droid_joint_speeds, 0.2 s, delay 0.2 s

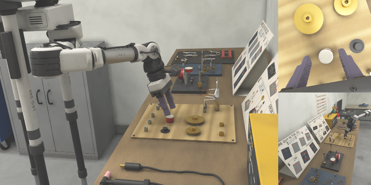R joints 78 97 -93 132 77 -75 -115, 656 -83 54, 30 -4 -95, -14 -99 0, 54. Torso joints 653. Base. Camera 854 -1147 521, -26 90 -34, 97 25 -8

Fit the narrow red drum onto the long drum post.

[-0.01, -0.07, -0.12, -0.01, -0.14, 0.04, 0.02, 0.51, 0.000, 0.000, 0.000, 0.00]
